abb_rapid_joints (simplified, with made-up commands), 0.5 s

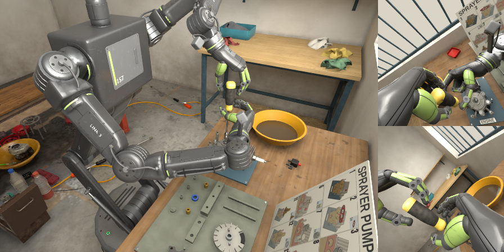R joints 45 7 -34 64 116 -80 10, 448 79 1038, -80 60 -1, 60 80 0, 42, tips 15 18 125, 24 76 125, 6 75 125, -10 41 66, -22 39 59. L joints 129 27 -114 119 81 -75 101, 445 77 1103, 0 0 -100, -99 -16 0, 41, tips 15 -19 124, 21 -74 125, 4 -75 125, -12 -75 122, -28 -78 110. Torso joints 446. Base. Camera 645 -598 1476, -37 71 -60, 89 45 -2
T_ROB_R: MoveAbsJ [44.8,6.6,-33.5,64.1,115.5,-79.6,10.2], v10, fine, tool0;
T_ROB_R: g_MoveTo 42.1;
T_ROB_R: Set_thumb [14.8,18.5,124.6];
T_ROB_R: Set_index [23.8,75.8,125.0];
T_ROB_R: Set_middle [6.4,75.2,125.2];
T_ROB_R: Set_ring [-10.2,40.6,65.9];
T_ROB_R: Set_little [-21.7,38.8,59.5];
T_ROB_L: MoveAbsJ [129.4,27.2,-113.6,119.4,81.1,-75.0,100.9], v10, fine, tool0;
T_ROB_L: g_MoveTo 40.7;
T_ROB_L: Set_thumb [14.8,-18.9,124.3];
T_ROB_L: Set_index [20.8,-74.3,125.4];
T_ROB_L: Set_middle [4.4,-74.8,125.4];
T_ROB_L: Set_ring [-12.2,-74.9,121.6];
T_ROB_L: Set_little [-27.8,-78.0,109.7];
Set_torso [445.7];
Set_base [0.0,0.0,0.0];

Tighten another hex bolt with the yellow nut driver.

T_ROB_R: g_MoveTo 26.1;
T_ROB_R: Set_thumb [14.9,26.9,124.6];
T_ROB_R: Set_index [23.8,68.1,125.0];
T_ROB_R: Set_middle [6.4,65.5,125.2];
T_ROB_R: Set_ring [-10.2,40.6,66.1];
T_ROB_R: Set_little [-21.0,38.8,59.0];
T_ROB_L: g_MoveTo 24.0;
T_ROB_L: Set_thumb [15.0,-26.8,124.3];
T_ROB_L: Set_index [20.8,-64.7,125.5];
T_ROB_L: Set_middle [4.4,-65.1,125.4];
T_ROB_L: Set_ring [-12.2,-65.2,121.6];
T_ROB_L: Set_little [-27.8,-72.0,109.7];
